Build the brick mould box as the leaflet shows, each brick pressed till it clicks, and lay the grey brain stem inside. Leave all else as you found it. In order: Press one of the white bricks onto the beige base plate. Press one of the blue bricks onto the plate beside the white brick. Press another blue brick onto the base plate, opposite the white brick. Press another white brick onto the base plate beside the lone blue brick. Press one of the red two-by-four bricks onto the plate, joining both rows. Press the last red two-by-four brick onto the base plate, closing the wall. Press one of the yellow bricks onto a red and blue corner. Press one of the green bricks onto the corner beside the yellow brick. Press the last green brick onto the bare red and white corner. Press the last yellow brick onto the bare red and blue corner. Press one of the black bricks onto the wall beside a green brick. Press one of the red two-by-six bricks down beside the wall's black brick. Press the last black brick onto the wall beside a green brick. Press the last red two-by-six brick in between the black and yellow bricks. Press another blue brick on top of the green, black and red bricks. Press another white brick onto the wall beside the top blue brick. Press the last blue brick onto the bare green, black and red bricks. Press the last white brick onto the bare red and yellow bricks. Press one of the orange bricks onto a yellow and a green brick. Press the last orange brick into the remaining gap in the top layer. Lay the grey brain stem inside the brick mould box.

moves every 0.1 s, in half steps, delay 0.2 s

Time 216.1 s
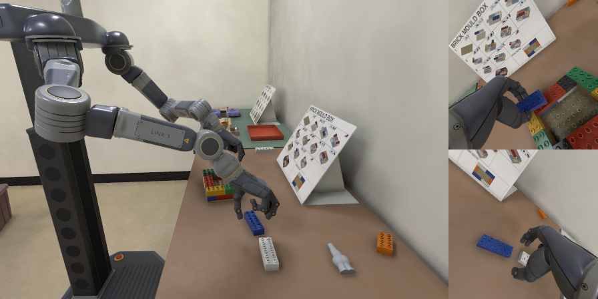C519 R518600395500600501600500506059t515510624i523583625m506583625r490541566l479539559e419524376 L504597485500600500400500494026t515475624i524433625m506433625r490457556l478458550e437554551

R522516442498502500500 L510502411500488500500
R515520457 L508506435498490500500
R506518477 L502510466
R501512492 L499510488
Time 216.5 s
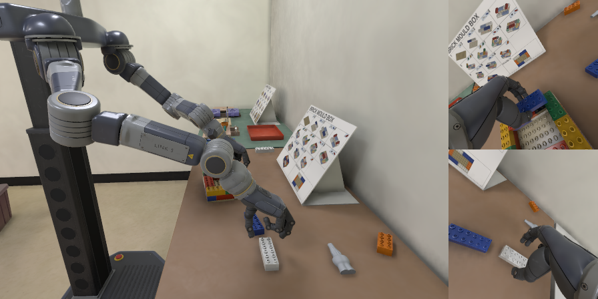C519 R523604382499600501600501504059t515510624i523583625m506583625r490541566l479539559e423528380 L507598465499600500401499485027t516475624i524433625m506433625r490457556l478458550e444546532

L498506500500500498500
hold
hold
hold
